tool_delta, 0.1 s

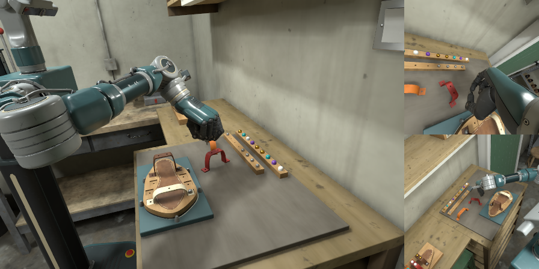R -11 303 613, 3 100 1, 91 -2 -41, 1, tips 17 34 107, 19 55 108, 6 45 63, -10 42 56, -22 41 51. Base. Camera 415, -3 41 91, 100 8 0

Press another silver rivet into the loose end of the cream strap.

R463487496499503517499t500505497i501495497m500499500r500500500l500500500 B500500500
